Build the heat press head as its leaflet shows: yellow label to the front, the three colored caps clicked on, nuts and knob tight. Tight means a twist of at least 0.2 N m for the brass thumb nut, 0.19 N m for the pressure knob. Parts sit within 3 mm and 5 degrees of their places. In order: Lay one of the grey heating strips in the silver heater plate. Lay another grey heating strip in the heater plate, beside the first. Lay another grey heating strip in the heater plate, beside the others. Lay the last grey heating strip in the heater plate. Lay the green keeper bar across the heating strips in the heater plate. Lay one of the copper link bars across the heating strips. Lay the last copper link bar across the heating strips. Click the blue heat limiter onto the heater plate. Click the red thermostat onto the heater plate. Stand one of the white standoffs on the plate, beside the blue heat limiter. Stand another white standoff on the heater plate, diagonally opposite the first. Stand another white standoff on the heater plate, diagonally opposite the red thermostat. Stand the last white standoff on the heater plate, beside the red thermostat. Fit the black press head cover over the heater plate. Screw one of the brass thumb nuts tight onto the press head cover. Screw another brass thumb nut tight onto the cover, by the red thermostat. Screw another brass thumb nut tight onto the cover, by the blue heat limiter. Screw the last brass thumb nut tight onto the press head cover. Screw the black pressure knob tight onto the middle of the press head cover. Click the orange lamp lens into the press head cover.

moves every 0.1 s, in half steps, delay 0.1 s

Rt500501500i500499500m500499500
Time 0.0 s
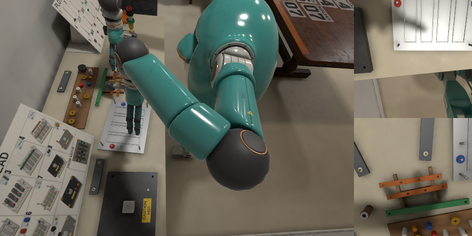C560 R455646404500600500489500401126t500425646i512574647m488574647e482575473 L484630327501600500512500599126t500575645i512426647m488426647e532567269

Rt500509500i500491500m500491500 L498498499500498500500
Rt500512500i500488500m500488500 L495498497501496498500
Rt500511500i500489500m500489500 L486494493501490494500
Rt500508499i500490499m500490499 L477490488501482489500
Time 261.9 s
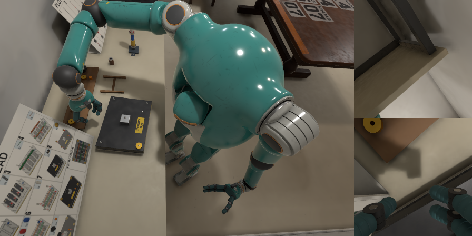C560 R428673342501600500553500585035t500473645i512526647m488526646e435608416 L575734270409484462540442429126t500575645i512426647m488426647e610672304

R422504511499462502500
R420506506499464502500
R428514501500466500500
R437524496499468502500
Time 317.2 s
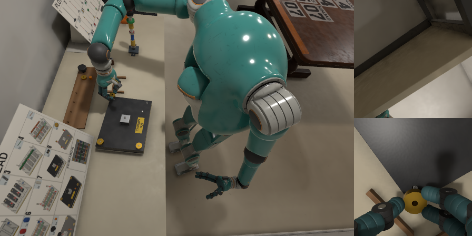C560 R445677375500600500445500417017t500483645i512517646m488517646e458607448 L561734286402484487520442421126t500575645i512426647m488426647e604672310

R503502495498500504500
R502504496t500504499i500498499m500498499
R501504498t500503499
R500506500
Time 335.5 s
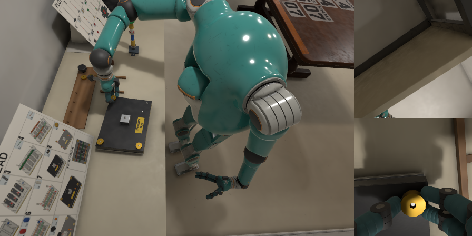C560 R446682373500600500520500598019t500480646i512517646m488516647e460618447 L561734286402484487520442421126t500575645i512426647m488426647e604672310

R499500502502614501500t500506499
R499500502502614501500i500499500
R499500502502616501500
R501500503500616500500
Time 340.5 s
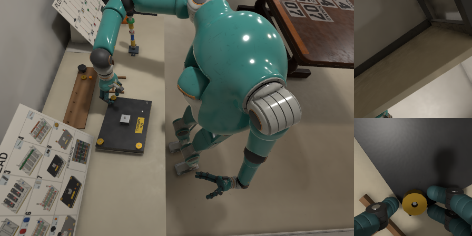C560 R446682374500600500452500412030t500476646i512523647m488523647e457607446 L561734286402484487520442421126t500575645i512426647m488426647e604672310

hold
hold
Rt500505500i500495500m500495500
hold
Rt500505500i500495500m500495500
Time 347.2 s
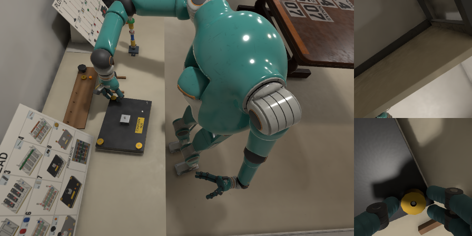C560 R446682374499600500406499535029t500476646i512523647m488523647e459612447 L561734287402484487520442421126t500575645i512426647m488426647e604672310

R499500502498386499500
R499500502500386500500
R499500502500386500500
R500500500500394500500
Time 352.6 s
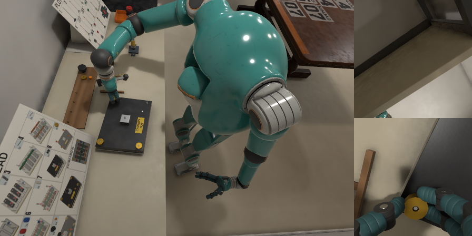C560 R446682374500600500541500409014t500484645i512512646m488518646e467634445 L562734287402484487520442421126t500575645i512426647m488426647e604672310

R495500497499534502500i500486493m500475489
R495500497501522503500
hold
R492500498500502500500i500489495m500474489
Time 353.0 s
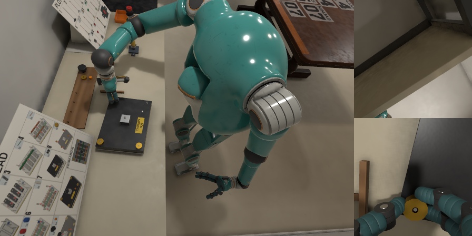C560 R446682374500600500523500403012t500485645i512510645m488518646e468636445 L562734287402484487520442421126t500575645i512426647m488426647e604672310

hold
Rt500521490i500492496m500480492
Rt500507497i500497499m500493498
Rt500499500i500501500m500501500
Rt500498500i500502500m500502500
Rt500497500i500503500m500503500
Rt500496500i500504500m500504500
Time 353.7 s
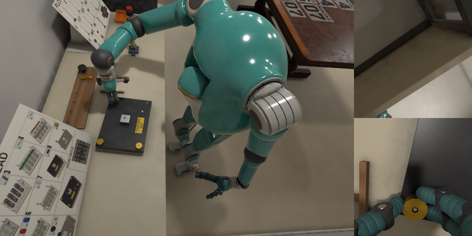C560 R446682374501600500522500403016t500482645i512512646m488520646e468636445 L562734287402484487520442421126t500575645i512426647m488426647e604672310

Rt500494500i500510500m500506500
Ri500510500
Ri500510500
Ri500504501m500501500
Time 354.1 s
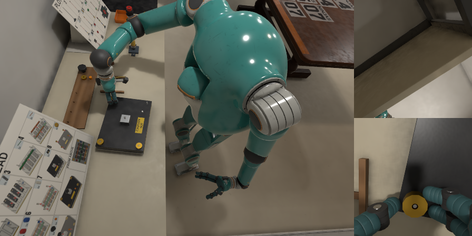C560 R445682374500600500522500402028t500477645i512520646m488525646e468636445 L561734286402484487520442421126t500575645i512426647m488426647e604672310

Ri500500501
R500500500500498500500
R500500500500492500500
R500500500500478500500m500497500
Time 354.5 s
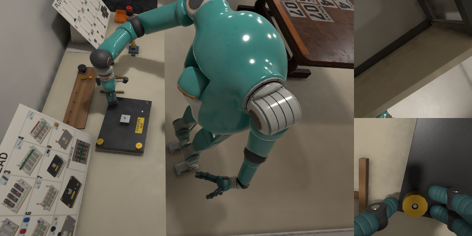C560 R445682374500600500522500403032t500476645i512524647m488526646e468636445 L561734286402484487520442421126t500575645i512426647m488426647e604672310

R500500500500462500500i500499500
R500500500500438500500
R500498500500418500500
R498498499500408500500
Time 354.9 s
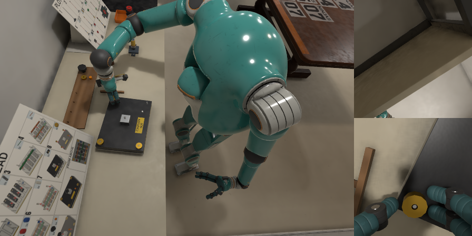C560 R445682374500600500550500413030t500476645i512523647m488524646e466633445 L561734287402484487520442421126t500575645i512426647m488426647e604672310

R498500499500408500500
R500500500500418500500
R500500500498432499500
R500498500498460499500
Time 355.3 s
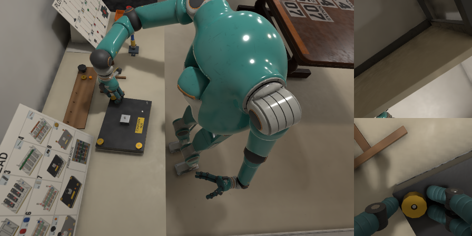C560 R445682374500600500592500462030t500476645i512523647m488523646e464628446 L561734286402484487520442421126t500575645i512426647m488426647e604672310

hold
hold
hold
Rt500504500i500495500m500496500
hold
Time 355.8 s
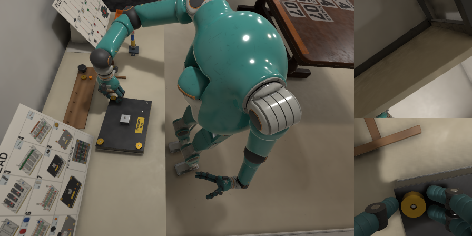C560 R445682374500600500598500478030t500476645i512523647m488523646e464627447 L561734286402484487520442421126t500575645i512426647m488426647e604672310

Rt500504500i500495500
Rt500504500i500495500m500496500
Rt500499500i500495500m500496500
Rt500499500i500495500
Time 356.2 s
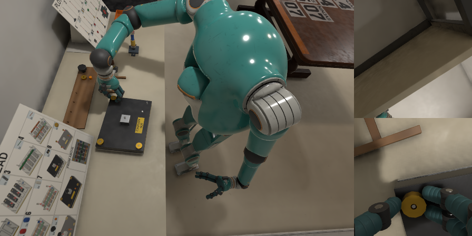C560 R445682374500600500598500478022t500479645i512517647m488519646e464627447 L561734287402484487520442421126t500575645i512426647m488426647e604672310

Ri500500499m500499500
Rt500512496i500493497m500494498
Rt500522491i500486494m500487495
Rt500525489i500482493m500483493
R501500498500506500500i500483493m500483493
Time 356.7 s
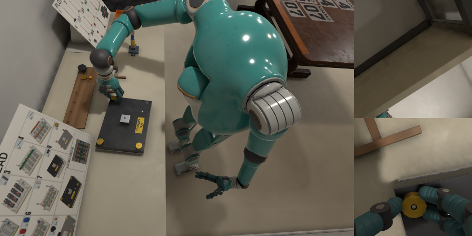C560 R445682374500600500598500478016t500482645i512514646m488516646e464627447 L561734287402484487520442421126t500575645i512426647m488426647e604672310

R501500498500520500500t500524488i500482492m500482492
R501498498500536500500t500526487i500481491m500480491
R501498498500550500500i500482492
R500498496500546500500m500479491
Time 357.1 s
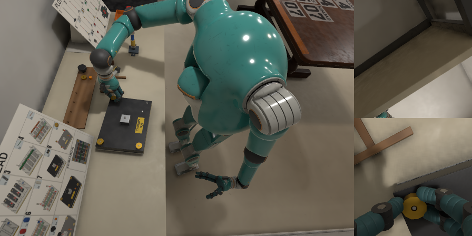C560 R446682374500600500592500460014t500483644i512511645m488517646e464628447 L561734287402484487520442421126t500575645i512426647m488426647e604672310

R498498495499524502500i500486494m500478490
hold
Ri500489495m500477490
hold
Rt500513495i500494498m500488496
Rt500499500i500499500m500499500
Rt500499500i500501500m500501500
Rt500498500i500502500m500503500
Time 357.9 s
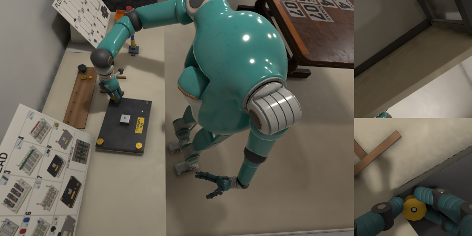C560 R446682374500600500585500447016t500481645i512510645m488519646e465630447 L561734287402484487520442421126t500575645i512426647m488426647e604672310

Rt500497500i500504500m500504500
Rt500493500i500513500m500507500
Rt500492500i500516501m500505500
Rt500496500i500516500
Rt500499501i500507501
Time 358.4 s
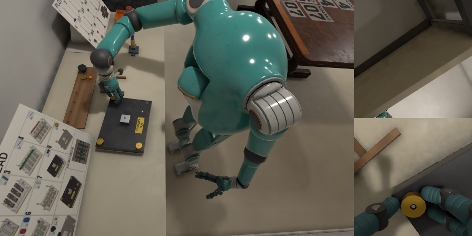C560 R445682374500600500584500446030t500475645i512520645m488524646e465630446 L561734286402484487520442421126t500575645i512426647m488426647e604672310

Rt500500501i500501501
hold
hold
R500492500
R500478500
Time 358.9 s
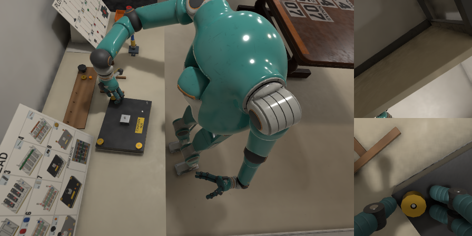C560 R445682374500600500584500446035t500474646i512526647m488525646e465630446 L561734286402484487520442421126t500575645i512426647m488426647e604672310

R496470503500504500500
R489472508500508500500
R477480518500518500500
R466490527500530500500
